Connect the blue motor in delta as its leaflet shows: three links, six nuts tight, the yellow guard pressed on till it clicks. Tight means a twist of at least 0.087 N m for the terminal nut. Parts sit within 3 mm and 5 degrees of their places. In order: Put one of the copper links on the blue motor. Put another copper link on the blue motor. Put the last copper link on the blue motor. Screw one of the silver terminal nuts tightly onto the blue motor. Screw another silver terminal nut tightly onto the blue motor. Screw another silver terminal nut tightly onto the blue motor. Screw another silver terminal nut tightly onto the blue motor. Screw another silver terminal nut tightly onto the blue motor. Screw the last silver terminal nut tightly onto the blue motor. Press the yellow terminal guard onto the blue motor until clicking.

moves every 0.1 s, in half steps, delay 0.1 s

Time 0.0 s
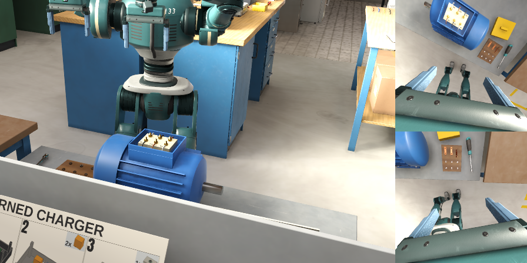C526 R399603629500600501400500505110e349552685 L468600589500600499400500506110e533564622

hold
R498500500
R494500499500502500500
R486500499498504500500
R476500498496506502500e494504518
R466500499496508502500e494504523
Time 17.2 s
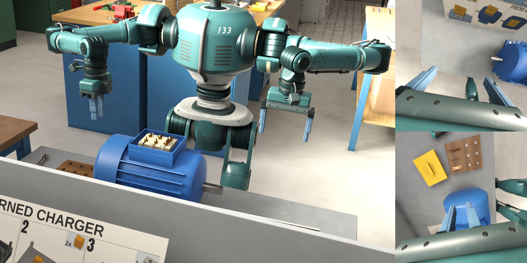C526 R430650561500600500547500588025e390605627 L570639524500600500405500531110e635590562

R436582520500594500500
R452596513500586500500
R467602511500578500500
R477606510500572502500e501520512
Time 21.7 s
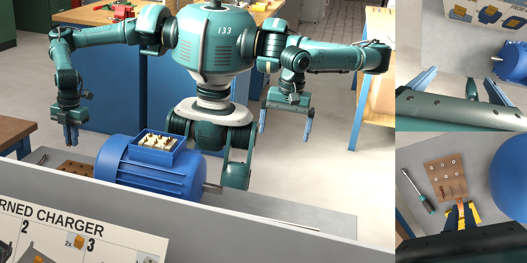C526 R411673567500600500595500469013e389611638 L570639524500600500405500531110e635590562

R521402494
R539410488
R558422482
R577442476
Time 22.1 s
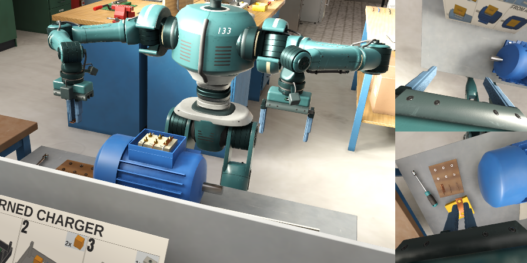C526 R419650565500600500595500469013e389605633 L570639524500600500405500531110e635590562

R591464473
R598484470
R600496470e528500418
R600504470
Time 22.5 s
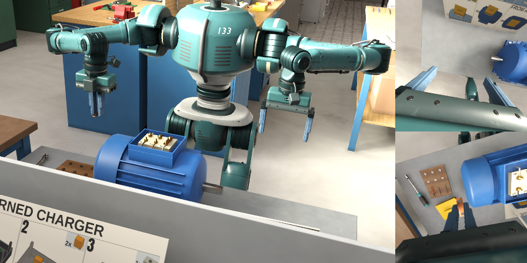C526 R440645559500600500595500469013e394605616 L570639524500600500405500531110e635591562

R600506470
R600506470
R600506470
R602506470
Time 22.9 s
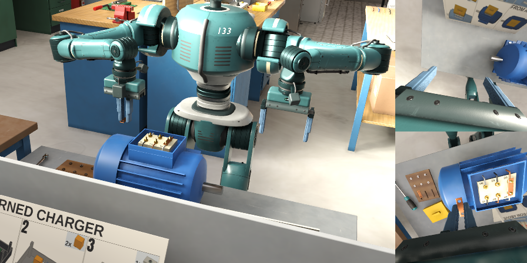C526 R459646553500600500595500469013e401606602 L570639524500600500405500531110e635591562

R599508472500498500500e557480431
R583514474e552476445
R564522480
R537528490
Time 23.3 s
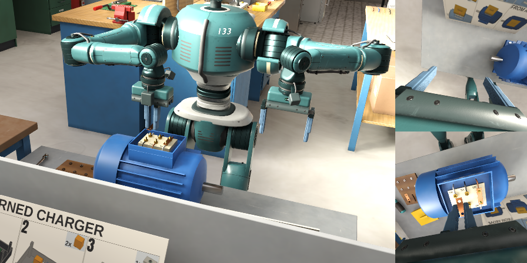C526 R479649547499600501595501469013e414604587 L570639524500600500405500531110e635591562

R512528497
R500516500
hold
hold
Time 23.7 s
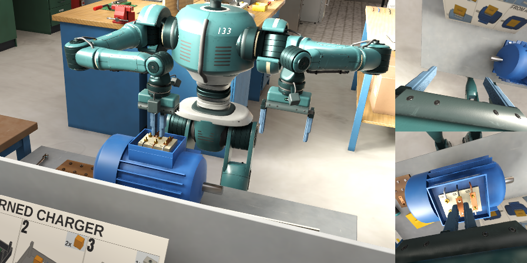C526 R482653547500600501595500469013e417606585 L570639524500600500405500531110e635591562

hold
R498504498
R498510498
R500514500
R500514500
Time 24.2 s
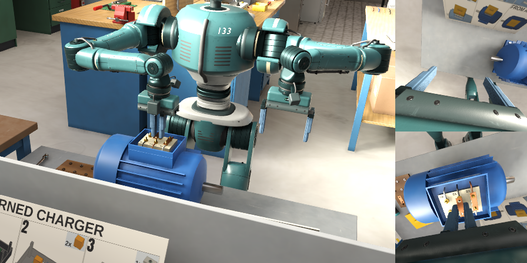C526 R481655546500600501595501469013e417606585 L570639524500600500405500531110e635591562

R500514500
R500514500
hold
hold
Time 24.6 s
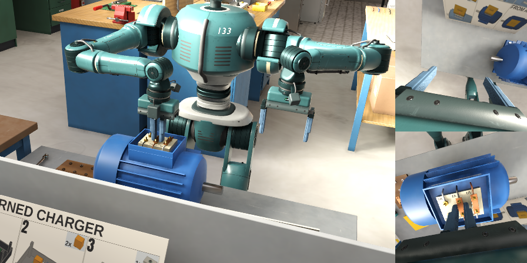C526 R481658547500600501595500469013e417608585 L570639524500600500405500531110e635591562

hold
R500500500500500500510
R500500500500500500508
hold
hold
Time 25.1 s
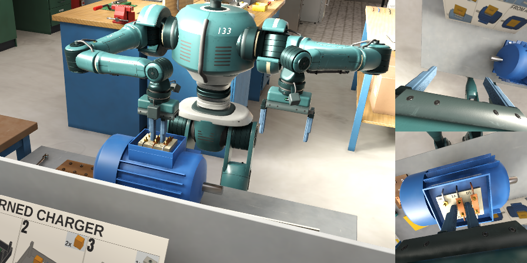C526 R481658547500600501595500469024e417608585 L570639524500600500405500531110e635591562

R500494500
R500482500
R485472505500494500504
R458470516500484500500
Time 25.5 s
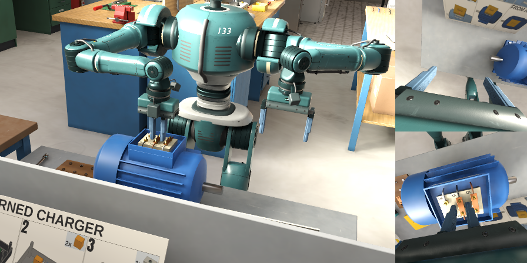C526 R481656546500600500595500469021e417607585 L570639524500600500405500531110e635591562

R431474525500474500506
R412480531500466500500
R402486534500460500506
R400488534500460500500
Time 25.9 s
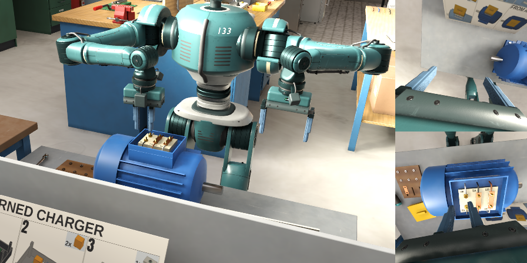C526 R468650551500600500599500487031e407604594 L570639524500600500405500531110e635591562

R402488534502460500506
R402488534502460500500
R402488534500460500506
R400490536500460500500
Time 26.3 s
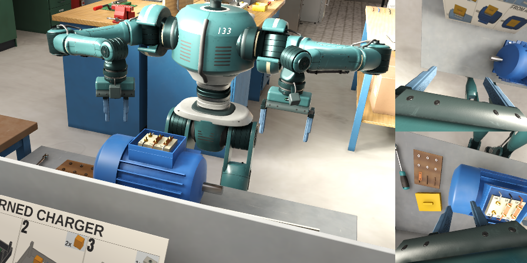C526 R446648558500600500599500517043e395603612 L570639524500600500405500531110e635591562

R400500536502458502505
R402514534500456502500
R408532531500456500503
R415550530500454500500
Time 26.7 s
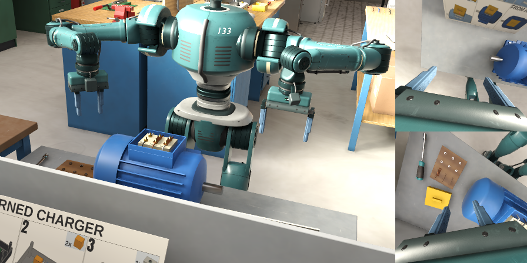C526 R422649567500600500586500550057e388603635 L570639524500600500405500531110e635591562

R425568527502456502500
R437580522500460502500
R450590517500462500500
R458596514500466500500e501508514
